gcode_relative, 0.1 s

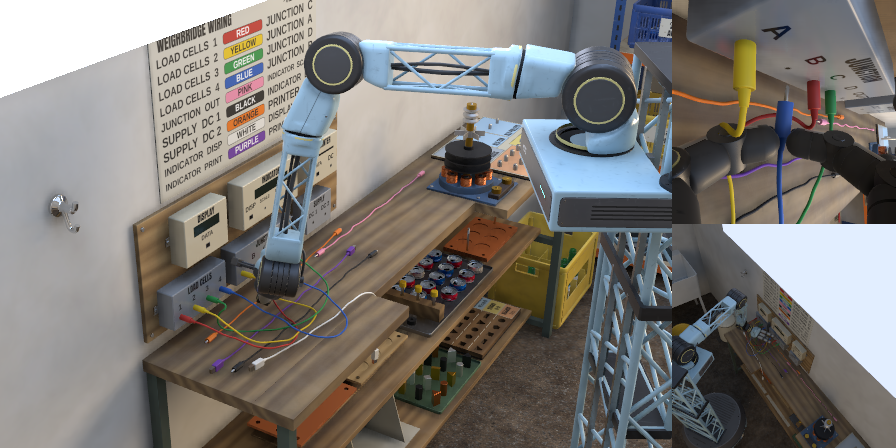R 704 -254 888, 12 -88 -47, -34 -48 81, 4, tips 0 -16 159, 30 93 177, 0 12 162, -30 93 177. Base. Camera 536 1766 2041, 1 -89 -45, -100 -1 1

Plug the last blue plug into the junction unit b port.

G91 G1 X1.7 Y-1.1 Z0.0 A0.0 B0.0 C0.0 S0.0
